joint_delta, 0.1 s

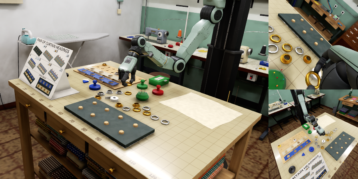R joints 1 30 94 18 -92 -26, 717 71 83, -1 -1 -100, 86 51 -1, 22, tips 23 28 129, 23 84 130, 8 54 78, -14 50 69. Torso joints 652. Base. Camera 1356 1239 595, -47 -80 -37, -87 48 7

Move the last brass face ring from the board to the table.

R480538424541521433485t500503499i501496499m500500500r500500500 B500500500
